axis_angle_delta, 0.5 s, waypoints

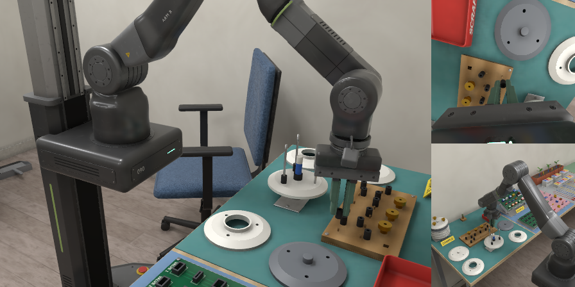R 639 -56 66, 0 0 -100, -96 -28 0, 11. Base. Camera 745 -754 480, -44 81 -39, 88 47 0

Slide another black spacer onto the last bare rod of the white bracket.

position: -6.7 9.0 11.6; rotation: -0.01 -0.01 1.00 26.8; gripper: 0.9
base: 0.0 0.0 0.0
